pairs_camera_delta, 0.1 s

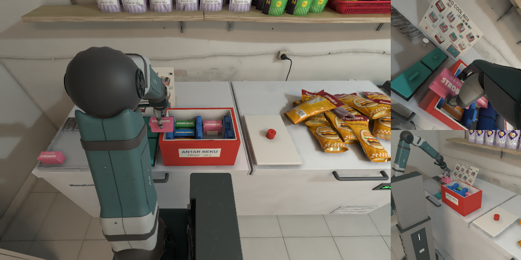R -151 -35 829, -1 79 62, 0 -62 79, 25, tips 14 20 124, 14 75 125, 6 45 63. Base. Head -90 48. Camera 865, 0 -67 -74

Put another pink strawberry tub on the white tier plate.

position x=-1 y=+0 z=+0 rotation rx=+0.0 ry=+0.1 rz=-0.1 grip=-15 thumb thumb_x=+1 thumb_y=+19 thumb_z=-4 index index_x=+3 index_y=-23 index_z=-6 middle middle_x=+0 middle_y=+0 middle_z=+0 | base forward=-58 left=+0 turn_left=-0.1
